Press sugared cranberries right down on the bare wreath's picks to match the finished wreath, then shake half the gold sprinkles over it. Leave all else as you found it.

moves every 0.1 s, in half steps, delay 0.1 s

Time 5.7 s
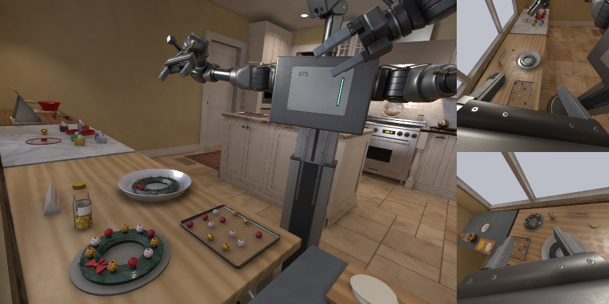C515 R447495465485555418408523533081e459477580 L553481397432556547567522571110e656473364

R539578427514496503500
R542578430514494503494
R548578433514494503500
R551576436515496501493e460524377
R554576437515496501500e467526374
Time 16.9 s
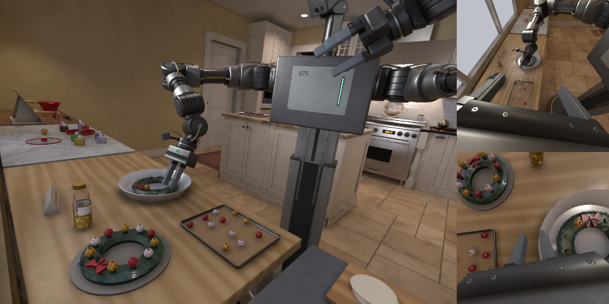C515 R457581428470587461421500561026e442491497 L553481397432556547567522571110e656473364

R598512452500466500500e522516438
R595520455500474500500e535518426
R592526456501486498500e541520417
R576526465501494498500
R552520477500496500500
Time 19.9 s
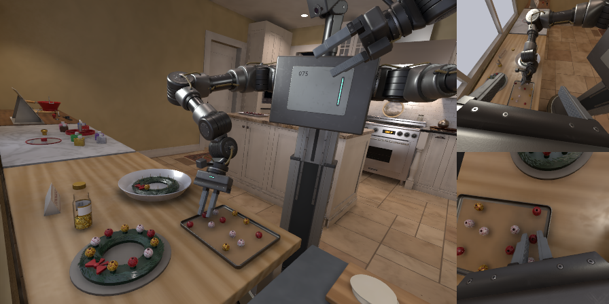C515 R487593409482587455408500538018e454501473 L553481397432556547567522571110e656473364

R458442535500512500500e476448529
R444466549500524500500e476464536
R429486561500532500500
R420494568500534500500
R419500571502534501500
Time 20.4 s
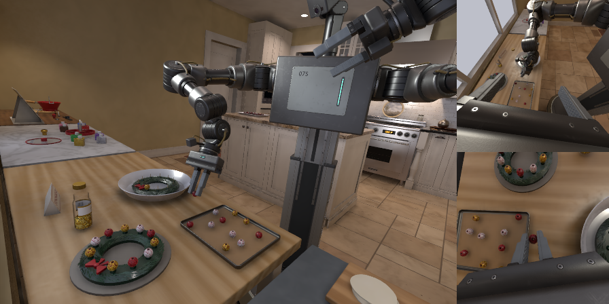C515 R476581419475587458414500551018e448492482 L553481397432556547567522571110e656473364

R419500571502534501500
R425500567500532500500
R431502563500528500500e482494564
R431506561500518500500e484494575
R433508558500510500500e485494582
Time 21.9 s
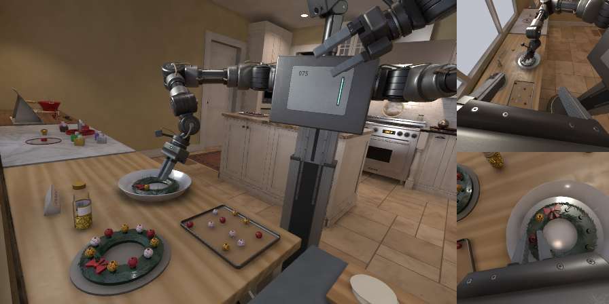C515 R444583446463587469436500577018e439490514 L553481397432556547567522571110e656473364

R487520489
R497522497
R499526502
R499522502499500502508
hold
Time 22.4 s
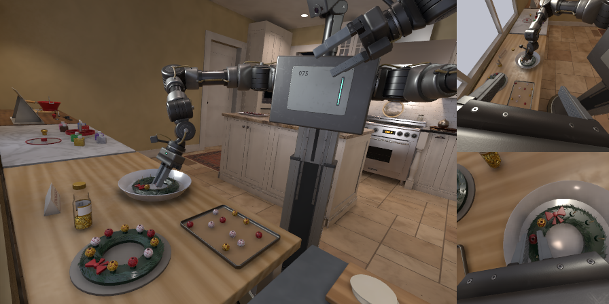C515 R441588444463587469436500577018e439493512 L553481397432556547567522571110e656473364

R500504500500500500500
hold
R500488500
R500466500
R505460491
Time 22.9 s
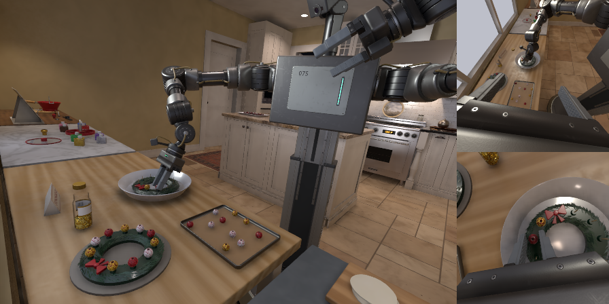C515 R441589444463587469436500577026e440494512 L553481397432556547567522571110e656473364

R515476478
R516498474
R508512484
R501518496
R499518502
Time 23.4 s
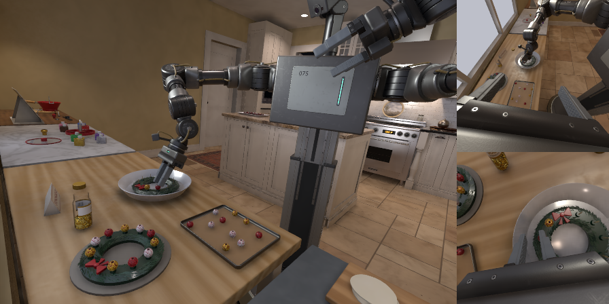C515 R443585440463587469436500577026e440492508 L553481397432556547567522571110e656473364

R501514503
hold
hold
hold
hold
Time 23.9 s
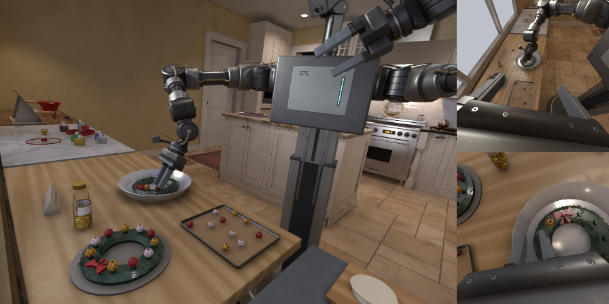C515 R443587440462587468436500577026e440494508 L553481397431556547567522571110e656473364

R504494501
R509476499e498480495
R518462492501492498500e500474494
R533462487500482500500e499478497
R547478484500472500500e501490498
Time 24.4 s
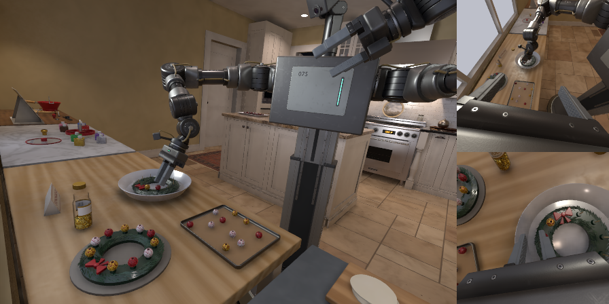C515 R445583439463587468434500575026e440491507 L553481397432556547567522571110e656473364

R557496481500466500500
R557506479501464498500
R558506477501462498500
R560506478500462500500
R561504481500462500500
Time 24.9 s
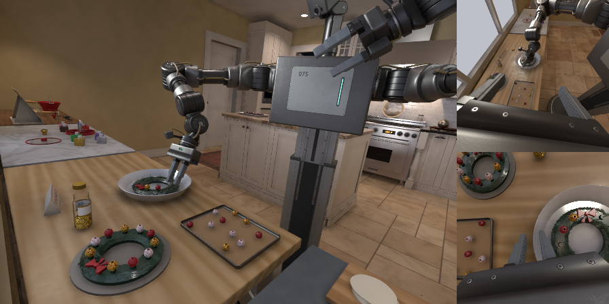C515 R458581434474588459415500553026e440491506 L553481397432556547567522571110e656473364

R561502481500462500500
R559504480501462498500
R559506480501462498500e503502482
R555506480500464500500
R554506482500464500500
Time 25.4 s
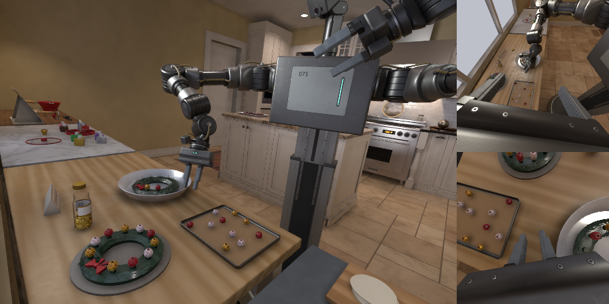C515 R474582429489588454403500523026e441493502 L553481397432556547567522571110e656473364

R556510483501466498500
R566518478501474498500
R574526475500482500500
R566526478500490500500
R544518485500494500500
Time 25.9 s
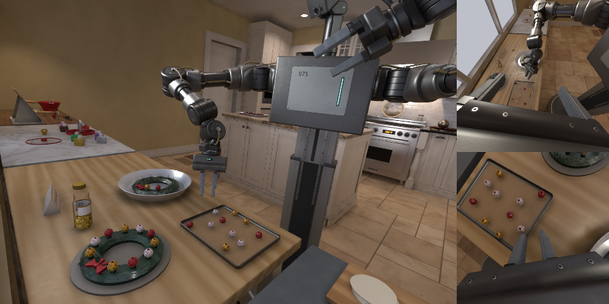C515 R490586424502588453400500497026e444497493 L553481397432556547567522571110e656473364

R522508493
hold
hold
R500500500
hold
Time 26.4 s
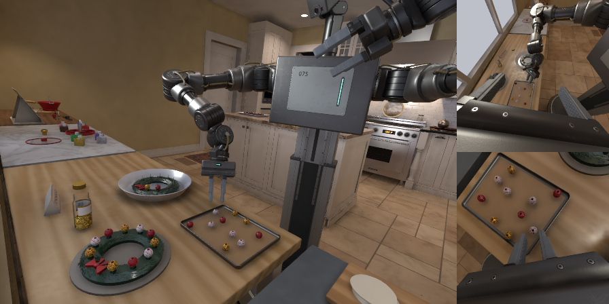C515 R496588422503588453400500494026e446500488 L553481397432556547567522571110e656473364

R501510492
R502530479500498500500
R501540475
R501534481
R501522492e505508491
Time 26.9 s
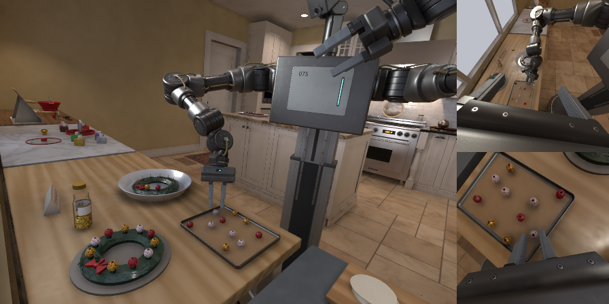C515 R496593419503588453400500493026e448503486 L553481397432556547567522571110e656473364

R501510498e502500494
Re501500498
R499500502
R497500501500500500497
hold
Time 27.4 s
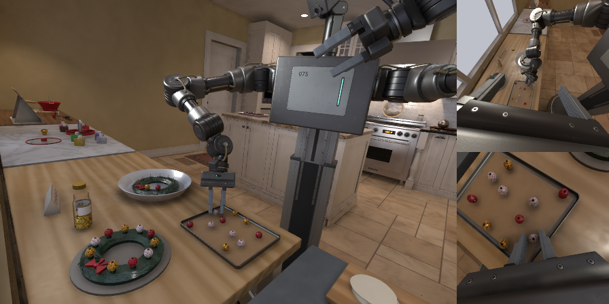C515 R496596418503588453400500493026e448505485 L553481397432556547567522571110e656473364

R500500500500500500497
hold
R502500501500500500497
R500500500
R500500500500500500497
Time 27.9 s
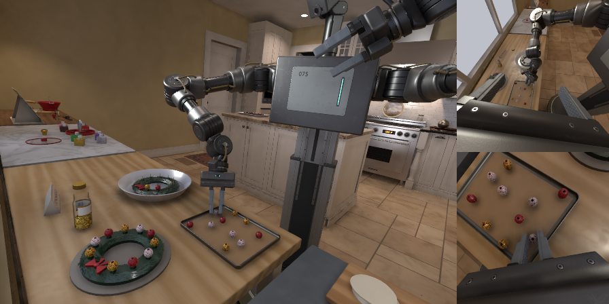C515 R496596418503588453400500493018e448505485 L553481397432556547567522571110e656473364

hold
R500490500
R497470501
R492446505500502500500
R483426515
R474432522500512500500
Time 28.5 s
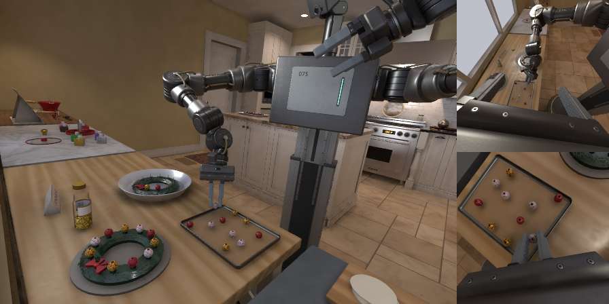C515 R495589419503588453400500494018e447501486 L553481397432556547567522571110e656473364

R466458526500526500500
R461484530500536500500
R453496533500538500500
R447500537502540501500e494488517
R445500541502540501500e494486517
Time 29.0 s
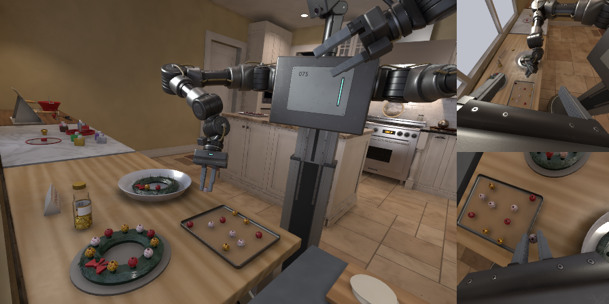C515 R485581426491588453402500520018e444494491 L553481397432556547567522571110e656473364

R447498542500540500500e493484519
R447498542500540500500
R447498542500540500500
R447500542502540501500
R451500539502538501500
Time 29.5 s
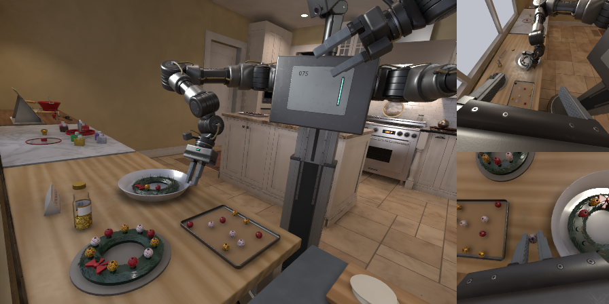C515 R471580437476588460415501553018e442490497 L553481397432556547567522571110e656473364

R457500533499538502500
R453504538499534502500
R437508551500524500500
R433510556502516501500
R446508546500510500500
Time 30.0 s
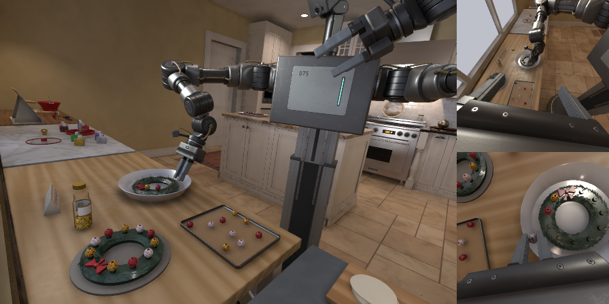C515 R457581447465588468433500574018e440490504 L553481397432555547567522571110e656473364

R470504527500506500500
R487502510e499494513
hold
hold
hold
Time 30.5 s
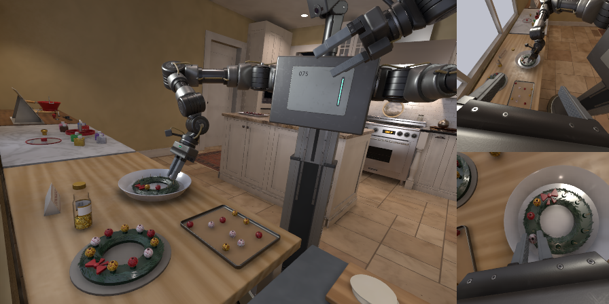C515 R452582452464588470435500576018e439489513 L553481397432556547567522571110e656473364

R488508491
R478516481
R481520482
R494520493
R500524500
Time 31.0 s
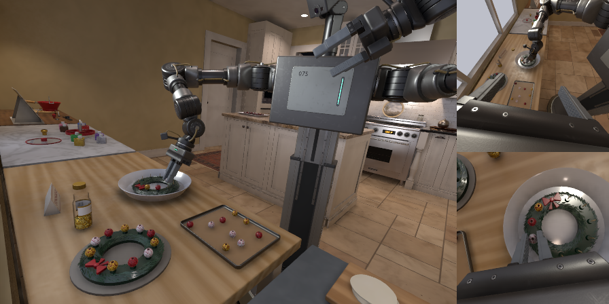C515 R448586449464588470435500576018e439491513 L553481397432556547567522571110e656473364

R501526503500500500508
R501518503
hold
hold
R500496500
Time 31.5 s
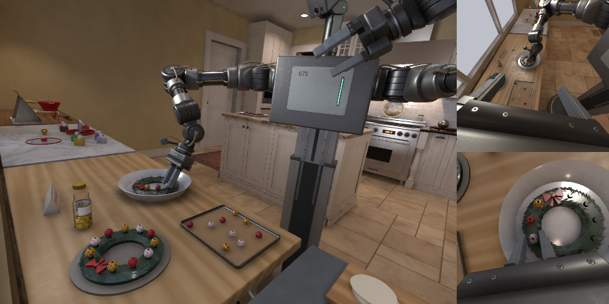C515 R449590450464588470435500576026e439494512 L553481397432556547567522571110e656473364

R500478500
R501460498
R508468484
R516488474
R513506477
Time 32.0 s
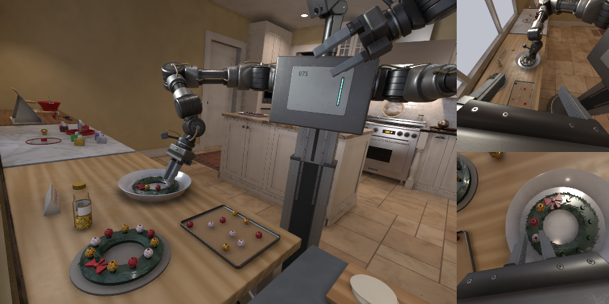C515 R450584448464588470435500576026e439491512 L553481397432556547567522571110e656473364

R504514489
R501518498
R501518503
R501512503
hold
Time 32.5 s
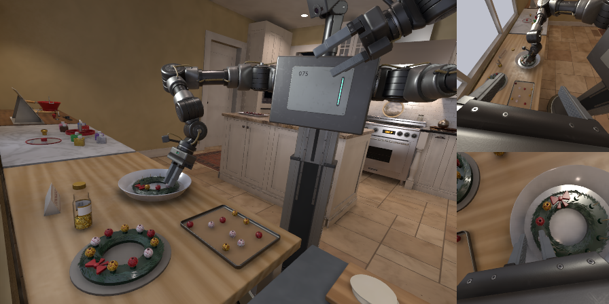C515 R451587445463588469435500576025e440492507 L553481397432556547567522571110e656473364

R501510503501500498500
hold
hold
R504492501
R509476499e498480493
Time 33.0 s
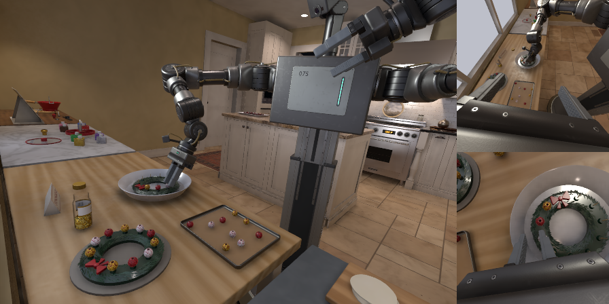C515 R451587446463588470435499576026e440493507 L553481397432556547567522571110e656473364

R531464486499496497500e504474474
R558464477500490500500
R582480470500486500500
R598496463500484500500
R603508461503482499500
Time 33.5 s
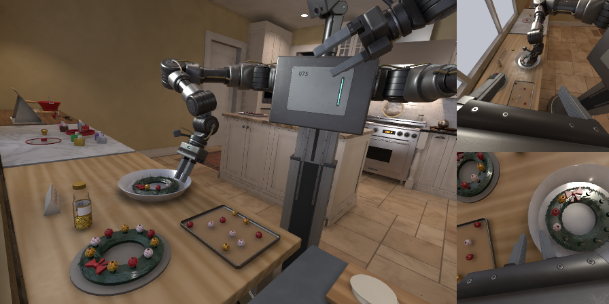C515 R464580441467588467430500571026e442489498 L553481397432556547567522571110e656473364

R603508461503482499500e549508384
R603508461500482500500e558504383
R602508462500480500500e567488382
R602510462500480500500e577492388
R601514462501482498500e579502402
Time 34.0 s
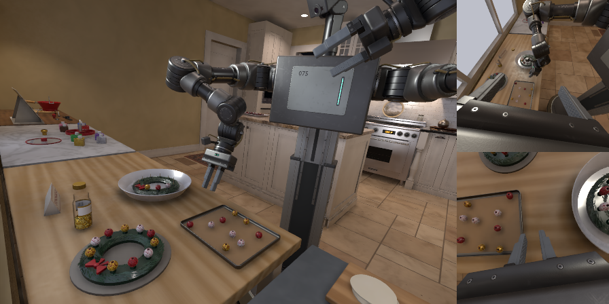C515 R490582431473588462419500559026e455490469 L553481397432556547567522571110e656473364

R595522464501486498500e587506409
R585526469e590506417
R565522476500496500500e575506439
R544516485
R521510495500498500500
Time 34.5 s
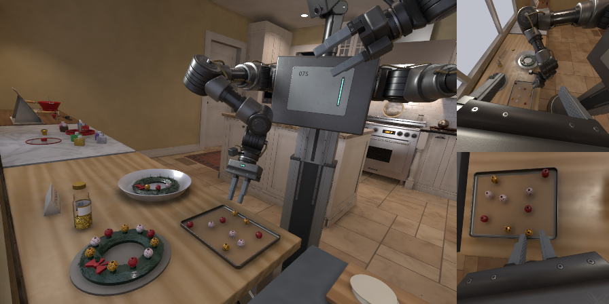C515 R511588423476589460414500551026e476490446 L553481397432556547567522571110e656473364

R507502498
hold
hold
hold
R492518486
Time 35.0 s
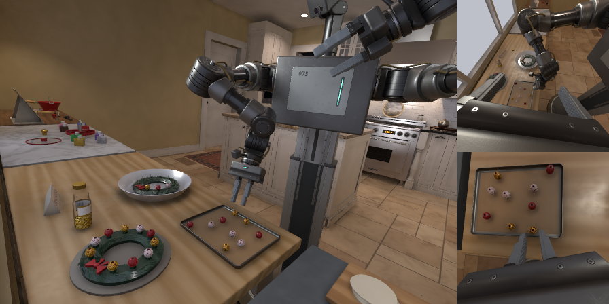C515 R513588422477589460414500551026e479492444 L553481397432556547567522571110e656473364

R484536475
R483540478
R491530490
R497518497
hold
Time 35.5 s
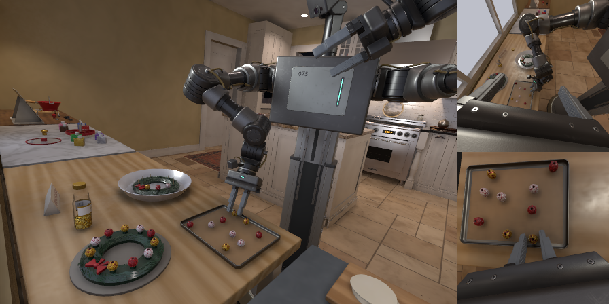C515 R510596418477589460414500551026e476497447 L553481397432556547567522571110e656473364

hold
R500498500500500500497
hold
R500500500
R502500501500500500497
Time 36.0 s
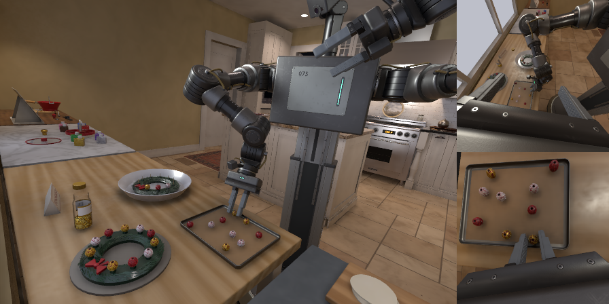C515 R510596418477589460414500551023e476498448 L553481397432556547567522571110e656473364

hold
R500500500500500500497
hold
R499500502500500500497
hold
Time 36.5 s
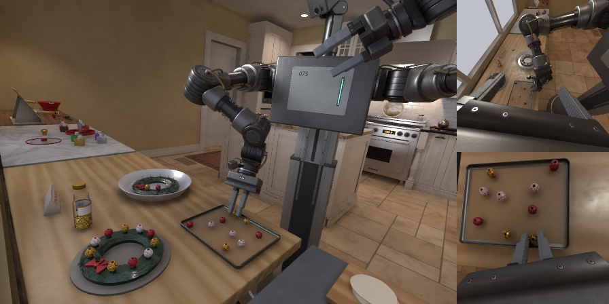C515 R511596418477589460414500551018e476498448 L553481397432556547567522571110e656473364

R500500500
R500496500
R500480500
R494460504
R482436514
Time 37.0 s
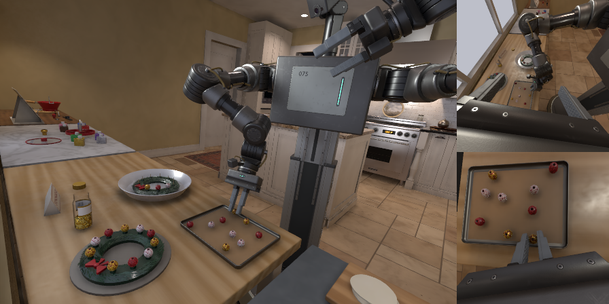C515 R510593418477589460414500551018e476497447 L553481397432556547567522571110e656473364

R463426529500504500500
R439444547500512500500e455442534
R418472563500520500500
R406492571500524500500
R405498575500524500500
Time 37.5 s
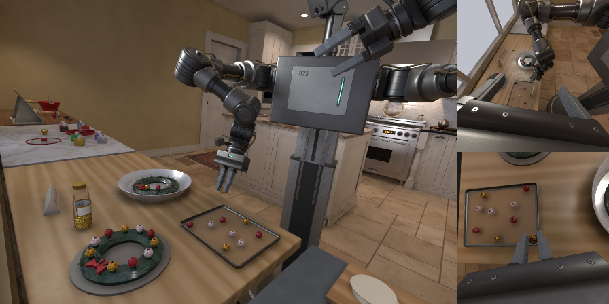C515 R496581429473589462419500559018e466484454 L553481397432555547567522571110e656473364

R405498575502522501500
R405498575502522501500e430494608
R408500572500524500500e437494613
R410502572500524500500e443510630
R411504569500518500500e445522653
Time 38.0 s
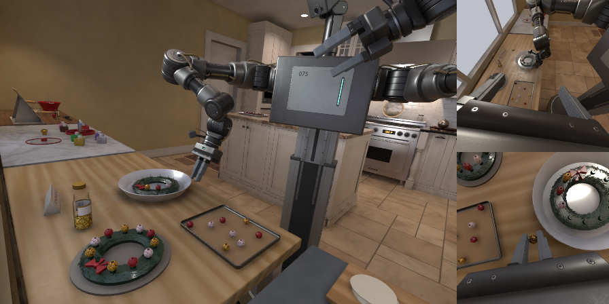C515 R472581448466589469433500574018e448483480 L553481397432556547567522571110e656473364

R415508566500510500500
R433508551499506502500
R457506535
R479502515
hold
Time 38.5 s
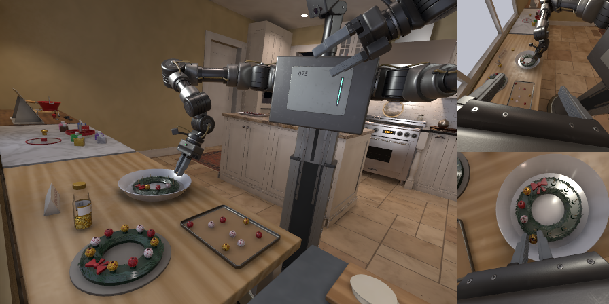C515 R455582461463589472439500579018e439487513 L553481398432556547567522571110e656473364

hold
hold
hold
R487510490
R477518482
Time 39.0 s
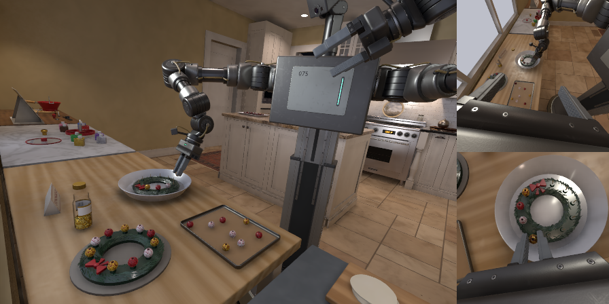C515 R455582461463589472439500579018e439487515 L553481397432556547567522571110e656473364

R480522486
R492520493
R500524500
R502524501500500500508
R502518501
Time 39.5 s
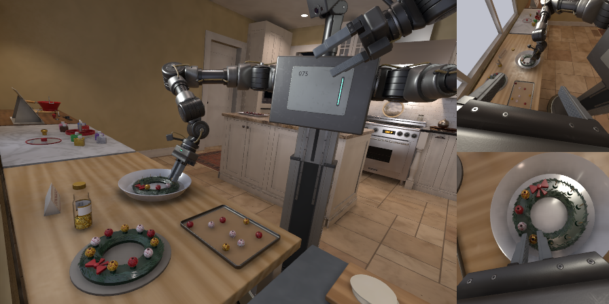C515 R452588458463589472439500579018e439491516 L553481397432556547567522571110e656473364

hold
hold
R499496502
R499478502
R501460498
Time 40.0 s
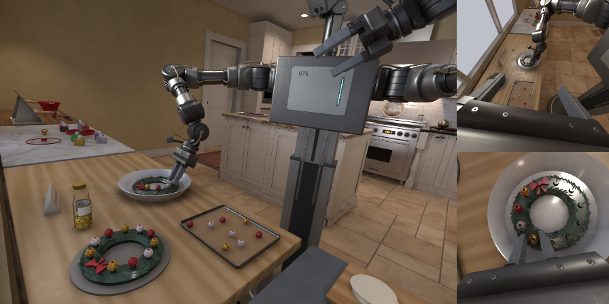C515 R452589458463589472439500579026e439492515 L553481397432556547567522571110e656473364

R510466485e501478475
R516488474e503488454
R513506477e504502461
R504516489e503508482
R500518500
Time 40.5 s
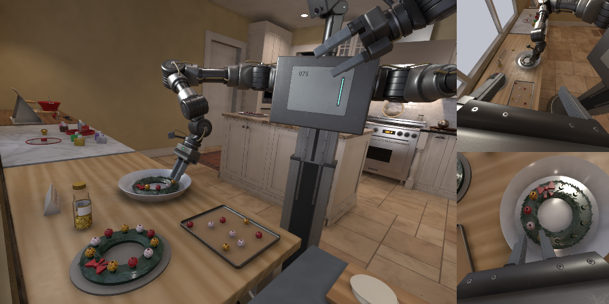C515 R454585454463589472439500579026e439489510 L553481397432556547567522571110e656473364

R499518502
hold
R499512502
hold
hold
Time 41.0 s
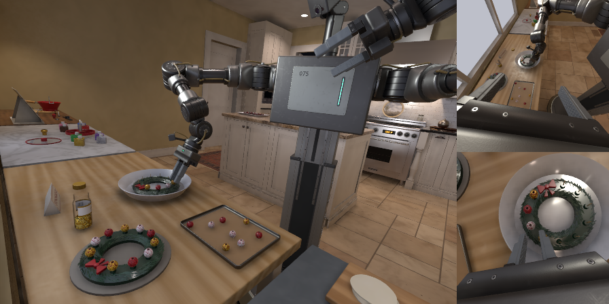C515 R454587454462588472439499579026e440490509 L553481397431555547567523571110e656473364

hold
R500492500
R503474493
R516464465499494497500
R530468439498486499500
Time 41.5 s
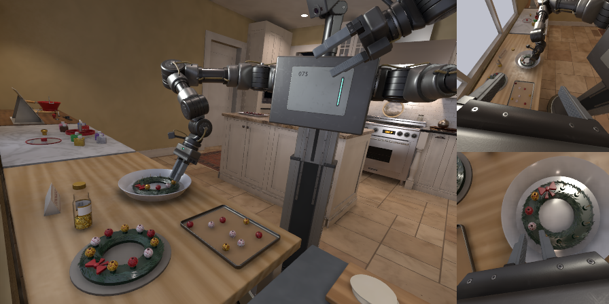C515 R454584453463589472439500579026e440489508 L553481397432556547567522571110e656473364

R544482414500480500500
R549498401499476502500e523496408
R552508394499474502500
R551508395497474501500
R552510398498472499500
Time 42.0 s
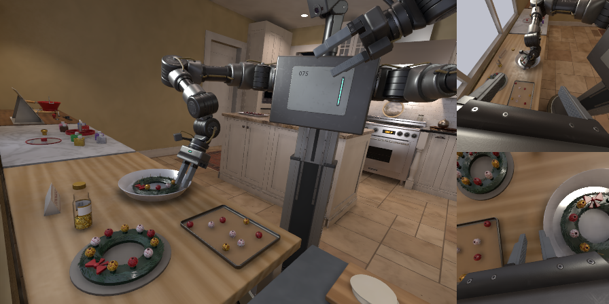C515 R466582430469588465424500566026e444487489 L553481397432556547567522571110e656473364

R551514402497472501500
R548520405497480501500
R545526412498490499500e545520427
R532524433500496500500
R521518457500496500500
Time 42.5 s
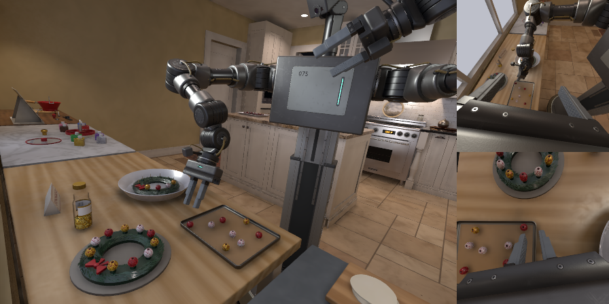C515 R478587406475588459415500552026e454491471 L553481397432556547567522571110e656473364

R510508480
R504502495
hold
hold
hold
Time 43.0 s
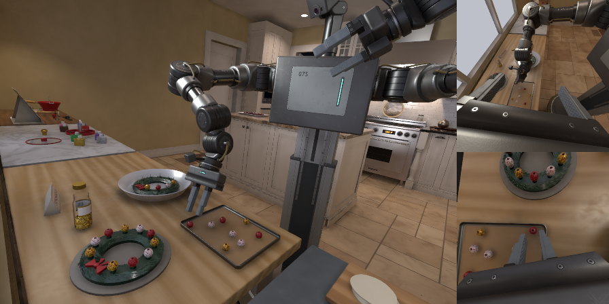C515 R480588402476588459414500551026e457493466 L553481397432556547567522571110e656473364

R492518486500512500500
R485536477500520500500
R488540480500516500500
R494530489
R497516497
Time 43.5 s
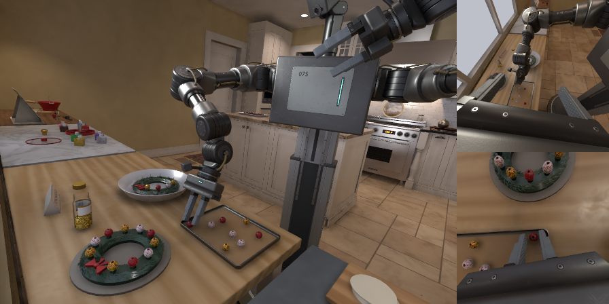C515 R478595398472588461419500559026e460498463 L553481397432556547567522571110e656473364

hold
hold
R500500500500500500497
hold
R501500498500500500497
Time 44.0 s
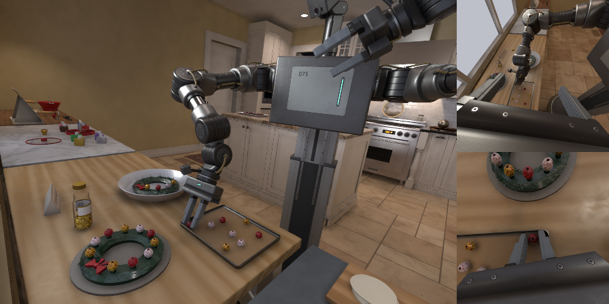C515 R478596398472588461419500559023e461499462 L553481397432556547567522571110e656473364

hold
R500498500500500500497
hold
R500500500500500500497
hold
R499496502
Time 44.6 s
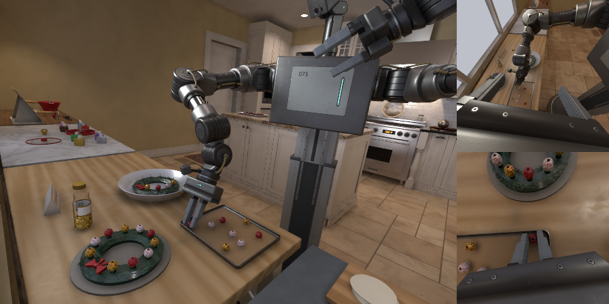C515 R478596398472588461419500559018e461499462 L553481397432556547567522571110e656473364

R499482502
R498462506
R495438519
R489428539500502500500
R477442564500510500500e468454539
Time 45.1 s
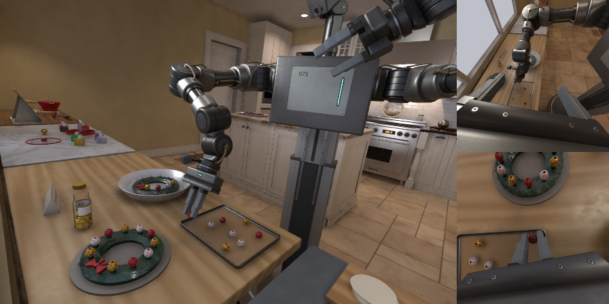C515 R477587400472588461419500559018e459495464 L553481397432556547567522571110e656473364

R468468588500518500500e467468547
R464488604500520500500
R463498608502518501500
R463500606502518501500
R463500606500518500500
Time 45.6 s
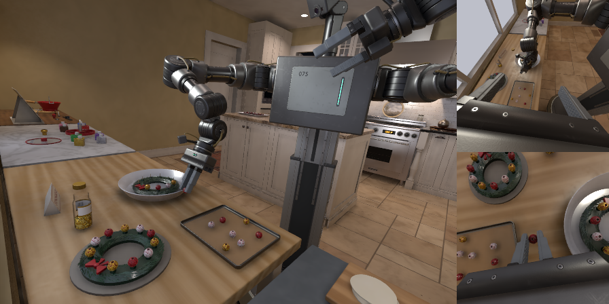C515 R469581424467588465428500570018e449488477 L553481397432556547567522571110e656473364

R465500607500518500500
R465500607500518500500
R463500606502520501500e477496575
R464502604502520501500e478496579
R468506599500514500500e481502598
